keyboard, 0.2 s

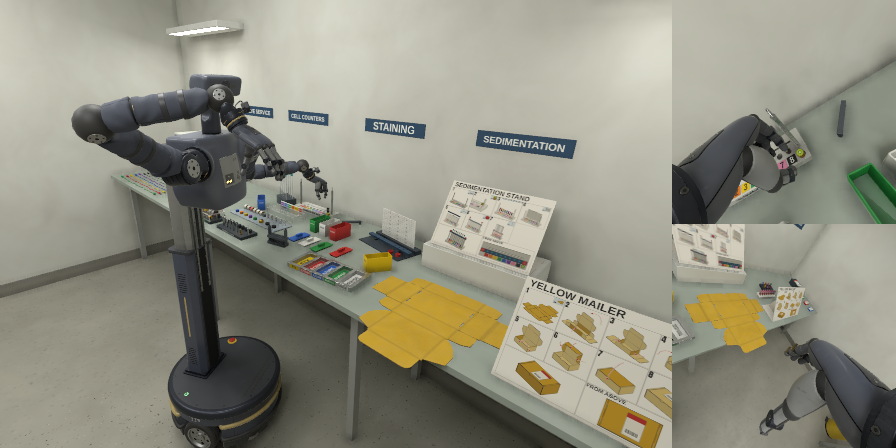R -202 244 1021, 0 100 0, 96 0 -28, 96, tips 15 -12 123, 21 106 124, 4 106 125, -13 107 122, -28 104 102. L -66 628 2071, 13 99 -11, -72 1 -70, 14, tips 15 -27 124, 15 -68 126, 6 -44 74, -10 -40 66, -22 -39 60. Base. Camera 777, 1 36 93, 100 -2 0

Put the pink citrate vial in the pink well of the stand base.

L> d10 r24 s37 i2 e5 j1 x1
